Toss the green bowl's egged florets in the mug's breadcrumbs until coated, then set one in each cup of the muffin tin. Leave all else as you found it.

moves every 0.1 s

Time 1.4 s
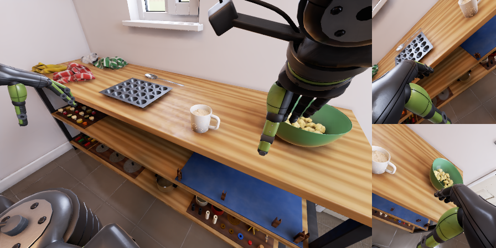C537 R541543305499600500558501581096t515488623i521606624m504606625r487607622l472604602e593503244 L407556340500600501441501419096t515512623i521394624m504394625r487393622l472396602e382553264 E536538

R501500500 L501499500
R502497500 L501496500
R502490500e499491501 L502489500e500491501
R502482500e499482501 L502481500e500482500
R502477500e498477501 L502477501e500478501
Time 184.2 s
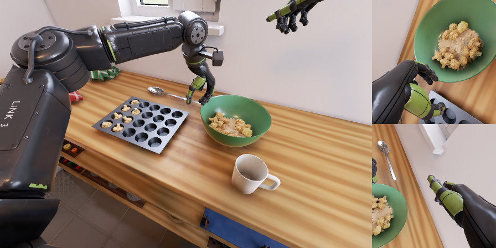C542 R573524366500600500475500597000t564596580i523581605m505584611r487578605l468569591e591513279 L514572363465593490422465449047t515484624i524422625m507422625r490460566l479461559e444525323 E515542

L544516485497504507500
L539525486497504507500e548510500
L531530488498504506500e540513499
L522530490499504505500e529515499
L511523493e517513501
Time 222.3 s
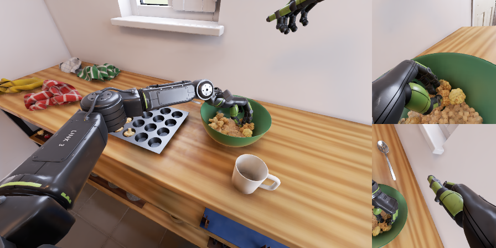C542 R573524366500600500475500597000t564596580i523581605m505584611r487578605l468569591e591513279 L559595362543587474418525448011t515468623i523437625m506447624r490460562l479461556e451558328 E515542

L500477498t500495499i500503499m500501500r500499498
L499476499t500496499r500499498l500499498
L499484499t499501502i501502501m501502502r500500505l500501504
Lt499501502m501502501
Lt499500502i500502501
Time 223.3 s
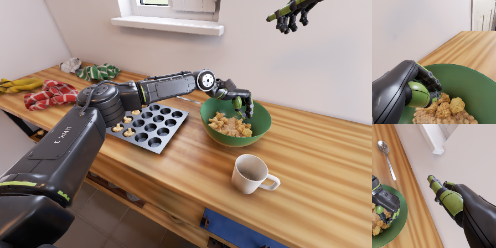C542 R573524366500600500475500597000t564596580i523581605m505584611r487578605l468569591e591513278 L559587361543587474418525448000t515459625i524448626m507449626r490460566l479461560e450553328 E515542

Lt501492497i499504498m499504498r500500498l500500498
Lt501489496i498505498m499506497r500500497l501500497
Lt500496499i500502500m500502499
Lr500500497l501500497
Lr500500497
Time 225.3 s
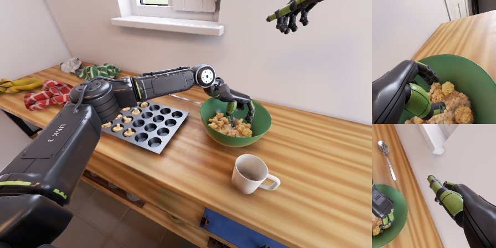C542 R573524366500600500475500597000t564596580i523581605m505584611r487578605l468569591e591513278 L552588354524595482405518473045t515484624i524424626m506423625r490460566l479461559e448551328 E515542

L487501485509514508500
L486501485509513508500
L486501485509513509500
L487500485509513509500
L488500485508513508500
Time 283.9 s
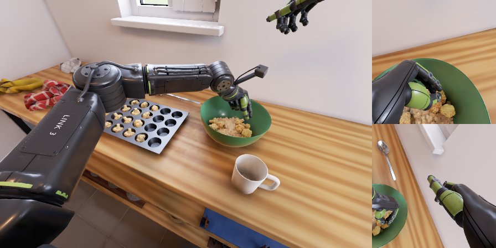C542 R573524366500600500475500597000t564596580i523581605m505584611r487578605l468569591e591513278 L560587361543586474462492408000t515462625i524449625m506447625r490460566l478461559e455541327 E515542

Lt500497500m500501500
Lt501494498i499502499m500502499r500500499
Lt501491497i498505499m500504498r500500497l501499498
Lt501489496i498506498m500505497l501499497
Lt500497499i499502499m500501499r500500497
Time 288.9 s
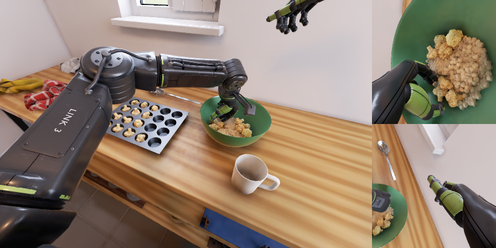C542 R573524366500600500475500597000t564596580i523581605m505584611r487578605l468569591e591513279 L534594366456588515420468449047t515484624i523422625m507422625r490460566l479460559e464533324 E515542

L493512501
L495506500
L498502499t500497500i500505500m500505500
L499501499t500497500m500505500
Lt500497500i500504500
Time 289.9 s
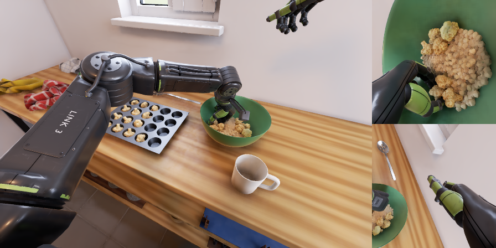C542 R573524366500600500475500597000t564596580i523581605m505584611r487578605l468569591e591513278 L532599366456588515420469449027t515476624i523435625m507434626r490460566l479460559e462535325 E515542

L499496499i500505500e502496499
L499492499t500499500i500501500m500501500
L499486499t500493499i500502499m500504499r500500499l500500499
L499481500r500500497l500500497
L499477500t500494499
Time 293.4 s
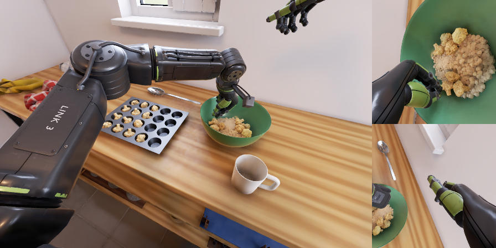C542 R573525366500600500475500597000t564596580i523581605m505584611r487578605l468569591e592513278 L532588366456588515420468449000t515459624i524450625m507450625r490459560l479459554e462530324 E515542

hold
L500499498501498498500t500498499i499500500m499500500r500500501l501500501
L500499497502496496500t500508501i501491502m500489501r500500502l500500502
L499500496503493494500t500521501i502480502m501480501r500501505
L499500495504490492500t500525500i501477501m500476500
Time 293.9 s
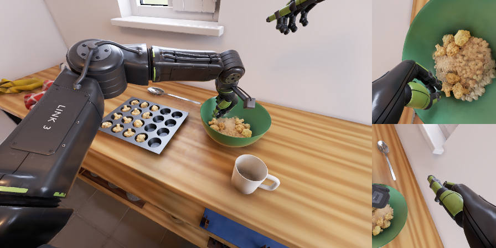C542 R573525366500600500475500597000t564596580i523581605m505584611r487578605l468569591e592513278 L532589365460590515422474444009t515465625i525442627m507441626r490459562l479459556e460529324 E515542

L500500494505488490500m500482499l500500502e492494499
L500500494506488490500i498489498m499489499r500500502e492493498
L500500494506488490500e493496499
L500500493505487490500m500498500l500501501e494498500
L500501493505487490500e495499500
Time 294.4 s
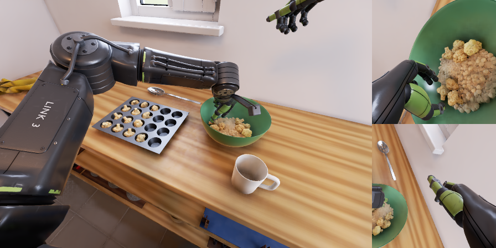C542 R573524366500600500475500597000t564596580i523581605m505584611r487578605l468569591e592513279 L533589362474595517434495425047t515484624i524423625m506422625r490460566l478460558e455526323 E515542

L500501494506488489500e496499500
L500501493505488489500l501501501e498500500
L500501493505487490500
L500501494505488491500
L501501494505489491500
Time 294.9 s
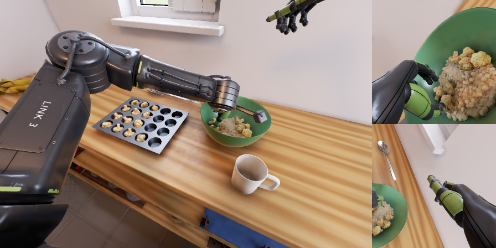C542 R573525366500600500475500597000t564596580i523581605m505584611r487578605l468569591e592513279 L534590360487597522452513413047t515485624i524423625m506422625r490460566l479461559e454526323 E515542

L501500495504492493500
L500500496502494495500
hold
hold
hold
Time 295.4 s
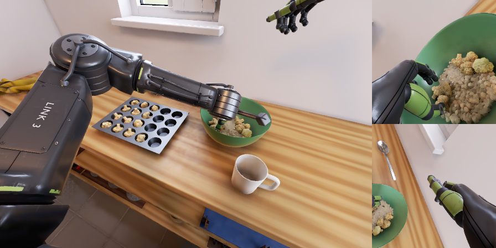C542 R573524366500600500475500597000t564596580i523581605m505584611r487578605l468569591e591513279 L535591358494597525464521409047t515485624i524423625m506422625r490460566l479461559e454527324 E515542

hold
hold
L500500499
L505507501501500500500
L509516502
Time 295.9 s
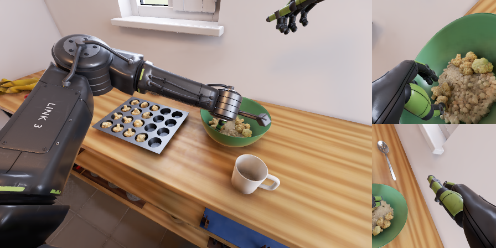C542 R573524366500600500475500597000t564596580i523581605m505584611r487578605l468569591e592513279 L535591359494597525464521409047t515485624i524423625m506422625r490460566l479461559e456528324 E515542

L507519503e511510502
L501517504t500495500i500504500m500505500
L498512503
L498507501500500500500i500504500
L499502500t500496500i500504500m500505500
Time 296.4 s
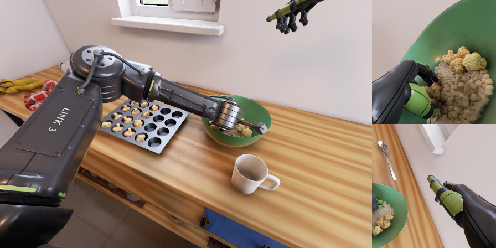C542 R573524366500600500475500597000t564596580i523581605m505584611r487578605l468569591e591513279 L537600361494597525464521409039t515480624i524426625m506426625r490460566l479461559e459532325 E515542

L499501499t500496500i500504500
L499500499i500504500m500505500
Lt500496500i500504500m500505500
L499499500t500496500i500504500m500505500
Li500504500m500502500
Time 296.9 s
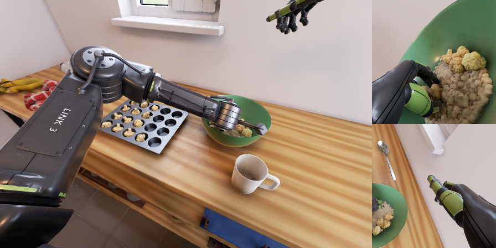C542 R573524366500600500475500597000t564596580i523581605m505584611r487578605l468569591e591513279 L537601361493597525464521409029t515476624i524432625m506433625r490460566l479461559e459533325 E515542

Lt500501500i500504500m500499500
L499498499i500504500
L499496499i500505500
L500492499i500505500
L500486499i500505500
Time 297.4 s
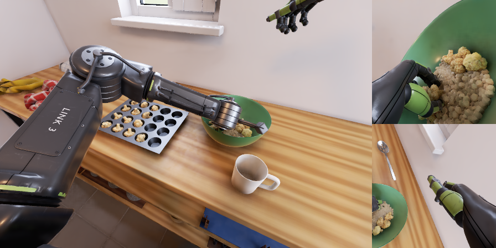C542 R573524366500600500475500597000t564596580i523581605m505584611r487578605l468569591e591513279 L537599361493597525464521409027t515477624i524438625m506432625r490460566l479461559e459532325 E515542

L499480500i500505500
L499477499i500505500
L500478499i500505500
L500485499i500506500e500491497
Li500506500
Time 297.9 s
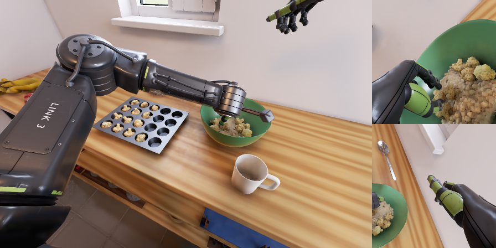C542 R573524366500600500475500597000t564596580i523581605m505584611r487578605l468569591e591513279 L537589361493597525464521409024t515477624i524445626m506432625r490460566l479461559e457527323 E515542

Lt500498500i500501500m500501500
Lt500493499i499502499m500504499r500499499l500500499
Lt500494500i500502500m500505500l500500501
Lt500495500i500502500m500505500
Lt500496501m500504501l500500501
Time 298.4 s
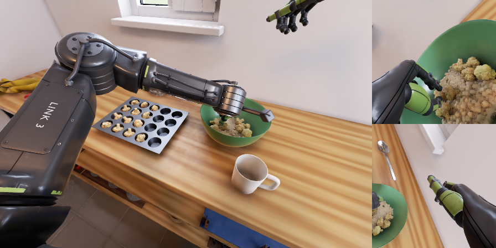C542 R573524366500600500475500597000t564596580i523581605m505584611r487578605l468569591e591513279 L537590361493597525464521409014t515471624i524448626m506436625r490459566l479461560e457527323 E515542

Lt500496500m500505500r500500501
Lt500495500m500505500
Lt500494500m500506500
Lt500495500m500505500
Lt500495500m500505500
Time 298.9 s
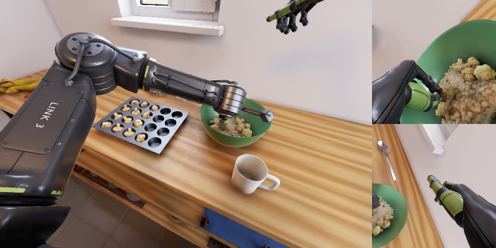C542 R573524366500600500475500597000t564596580i523581605m505584611r487578605l468569591e591513279 L538590361493597525464521409001t515465625i523453624m506444626r490459566l479461560e457527323 E515542

Lt500494500m500506500
Lt500494500
Lt500497499m500501499
Lt500494498i500499500m500502499r500500498l500500498
hold
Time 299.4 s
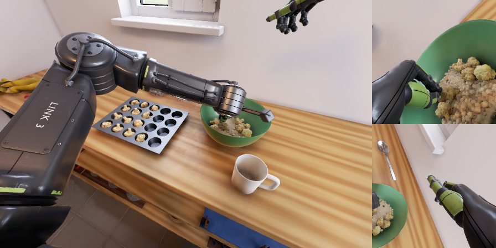C542 R573524366500600500475500597000t564596580i523581605m505584611r487578605l468569591e591513279 L538590361493597525464521409000t515461625i523452625m506449625r490459566l478461560e457527323 E515542

Lt501494498m500502499r500500497l501500497
Lr500500497l501499498
Lr500500497l501499498
Lr500499498l500499498
Lr500499498
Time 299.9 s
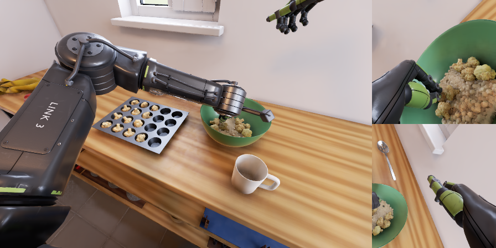C542 R573524366500600500475500597000t564596580i523581605m505584611r487578605l468569591e591513279 L538590361493597525464521409000t515460624i523452625m506450624r490459562l479460556e457527323 E515542

hold
hold
hold
hold
hold
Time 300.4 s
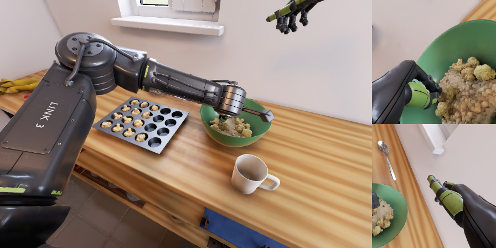C542 R573524366500600500475500597000t564596580i523581605m505584611r487578605l468569591e591513279 L538590361493597525464521409000t515460624i523452625m506450624r490459561l479460555e457527323 E515542

Lt501495499
hold
hold
hold
hold
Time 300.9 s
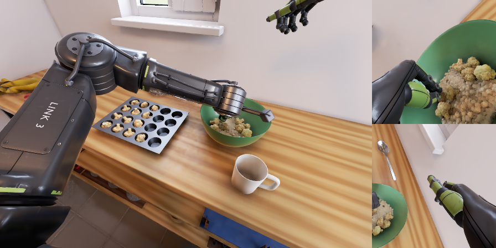C542 R573524366500600500475500597000t564596580i523581605m505584611r487578605l468569591e591513279 L538590361493597525464521409000t515461625i523452625m506450624r490459561l479460555e457527323 E515542

hold
Li501499500
hold
Lt500495498
Li500498500m500501500
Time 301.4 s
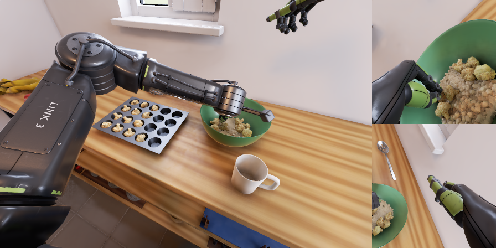C542 R573524366500600500475500597000t564596580i523581605m505584611r487578605l468569591e591513279 L538590361493597525464521409000t515460625i523452625m506450624r490459561l479460555e457527323 E515542

Lt500496498
Lt501495499
hold
hold
Lt501495498
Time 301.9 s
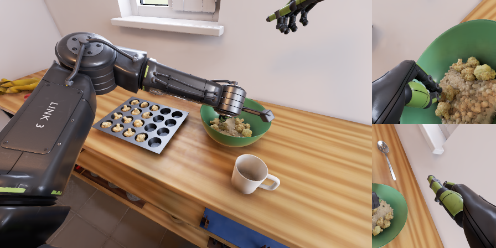C542 R573524366500600500475500597000t564596580i523581605m505584611r487578605l468569591e591513279 L538590361493597525464521409000t514460625i523452625m507450625r490459561l479460555e457527323 E515542

hold
hold
hold
hold
hold
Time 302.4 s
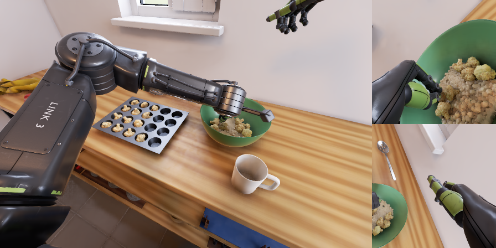C542 R573524366500600500475500597000t564596580i523581605m505584611r487578605l468569591e591513279 L538590361493597525464521409000t514461624i523452625m507450625r490459561l479460555e457527323 E515542

hold
hold
hold
hold
hold
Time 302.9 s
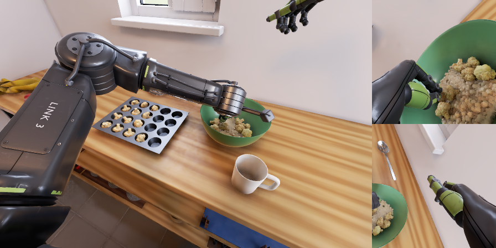C542 R573524366500600500475500597000t564596580i523581605m505584611r487578605l468569591e591513279 L538590361493597525464521409000t514461624i523452625m507450625r490459561l479460555e457527323 E515542

hold
Lt500495499
hold
L499499500499500500500t500498499i502495501m500499500
L499499501497500499500t500509500i503486502m500488501r500500502l500500502
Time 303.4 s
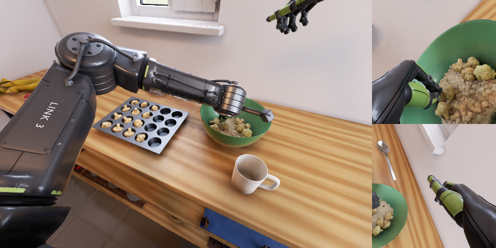C542 R573524366500600500475500597000t564596580i523581605m505584611r487578605l468569591e591513279 L537590361493597525464521409000t514461624i523452625m507450625r490459561l479460555e457527323 E515542

L498499502494500498500t500520500i503474502m500482501r500501505
L497499502490500497500t500524500i501474500m500480500l500500503
L497500503487500496500i499484500m500482500r500501503
L497500504486500496500i498491499
L497500505486500496500t501502500l500501501
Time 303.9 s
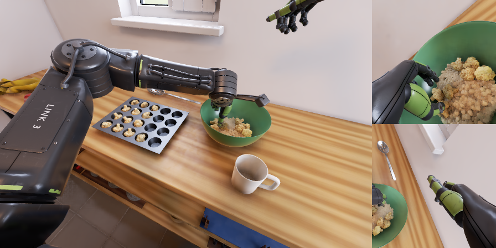C542 R573524366500600500475500597000t564596580i523581605m505584611r487578605l468569591e591513279 L537590362499600505465504407045t514484624i524424627m507424626r490460566l478460558e453530325 E515542

L497500505485500496500i499498499
L498500504485500496500
L498500504487500496500l501500501
L497501503489500497500
L498500502492500498500
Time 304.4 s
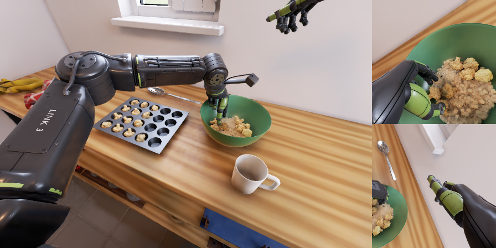C542 R573524366500600500475500597000t564596580i523581605m505584611r487578605l468569591e591513278 L536591364505598479464482409047t515484624i523423626m507423626r490460566l479461560e451536326 E515542

L499499500496500499500
hold
hold
hold
L499499500
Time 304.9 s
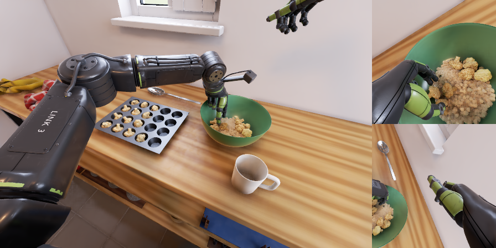C542 R573524366500600500475500597000t564596580i523581605m505584611r487578605l468569591e591513278 L536591364506597475464479409047t515484624i523423626m507423626r490460566l479461560e451536326 E515542

hold
L502502498
L508509494500499500500e509501500
L511516491
L508518492
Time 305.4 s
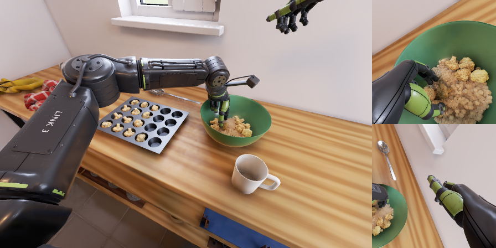C542 R573524366500600500475500597000t564596580i523581605m505584611r487578605l468569591e591513279 L539595362506597475464479409047t515484624i523423626m507423626r490460566l479461560e454537326 E515542

L503517494t500495500i500505500m500506500
L500511496500500500500
L500505497t500495500i500506500m500506500
L500502498t500496500i500506500m500506500
Lt500496500i500506500m500506500
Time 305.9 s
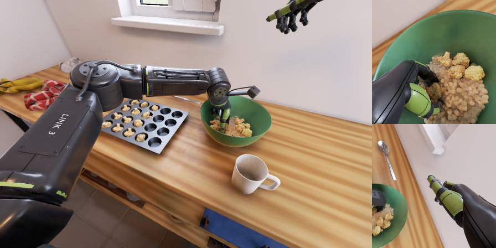C542 R573524366500600500475500597000t564596580i523581605m505584611r487578605l468569591e591513278 L540601360506597475465479409035t515479624i523429626m507430626r490460566l479461560e454540327 E515542

Lt500496500i500506500m500506500
L499499499t500496500i500506500m500506500
Lt500496500i500506500m500506500
L499499499t500495500i500506500m500506500
Lt500495500i500506500m500506500
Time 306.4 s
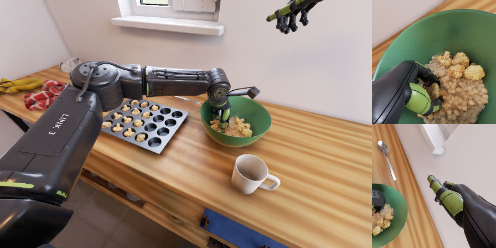C542 R573524366500600500475500597000t564596580i523581605m505584611r487578605l468569591e591513278 L540601360506597475465479409020t515474625i524438626m507439626r490460566l479461560e454540327 E515542

Lt500495500i500506500m500506500
Lt500495500i500507500m500506500
Lt500498499i500503499m500502499
Lt500493498i499505498m499504498r500500499l500500499
L499497499t500488497i499506498m499506497r500500497l500500497
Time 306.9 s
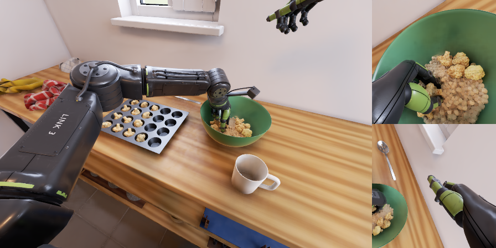C542 R573524366500600500475500597000t564596580i523581605m505584611r487578605l468569591e591513278 L540601360506597475465479409008t516468624i524445625m506445625r490460566l479461560e454540327 E515542

L499495499t500490498
L500491499t500495499i500503499m500503499r500500497
L500484500t500498500m500501500r500500497l501500498
L500478500i500501500m500501500l501499498
L499476499r500500497l501499498
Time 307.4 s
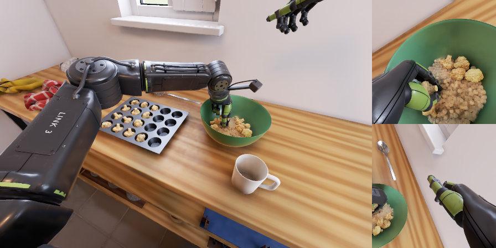C542 R573524366500600500475500597000t564596580i523581605m505584611r487578605l468569591e591513278 L540594360506597475465479409000t515460623i523449624m506449624r490460561l479460556e454537326 E515542

L499479499t500497499i499502499m500502499r500500497l500500498e502489498
L499487499i499503499m500503499l500500498
Lr500499497l500500498
Lt500499500i500501500m500501500l500499498
Lt500501500r499498500l500499499
